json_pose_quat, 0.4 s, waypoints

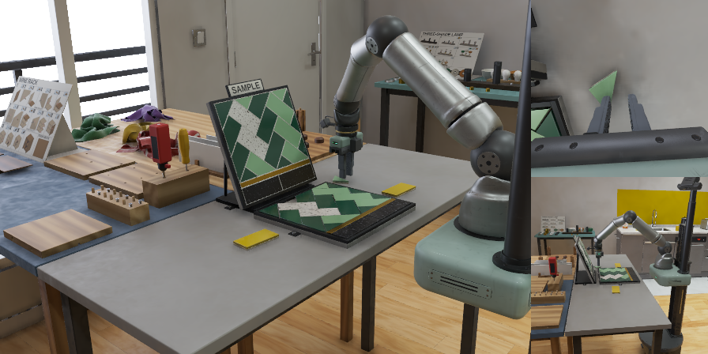R 570 -200 27, 0 0 -100, -2 -100 0, 24. Base. Camera -406 1235 581, 64 -70 -31, -74 -67 -3
{"arm": {"position": [0.570, -0.200, 0.027], "rotation": [0.002, -1.000, 0.011, 0.000], "gripper": 0.024}, "base": [0.000, 0.000, 0.000]}

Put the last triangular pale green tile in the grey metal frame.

{"arm": {"position": [0.571, -0.199, 0.034], "rotation": [0.001, -1.000, 0.009, 0.001]}}
